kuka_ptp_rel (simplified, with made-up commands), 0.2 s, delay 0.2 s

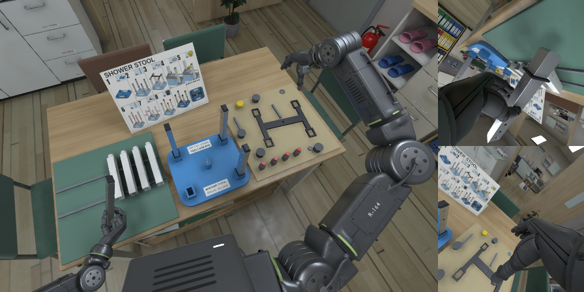R joints 119 62 -102 76 97 -70 5, 595 -399 1149, 0 0 -100, 99 16 0, 81, tips 13 -10 103, 18 89 104, 3 90 105, -11 90 102, -24 88 86. L joints -28 90 -36 137 104 47 -165, 372 279 890, 98 19 7, -20 86 47, 15, tips 13 -24 104, 20 -52 105, 6 -52 105, -8 -36 47, -18 -35 43. Torso joints 701. Base. Camera 130 -31 1683, 45 -13 -88, -24 -97 2

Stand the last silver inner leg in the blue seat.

L: PTP_REL {A1 -1.08, A2 -5.22, A3 -2.45, A4 -0.30, A5 -10.58, A6 3.75, A7 4.38}
L: GRIP(0.5)
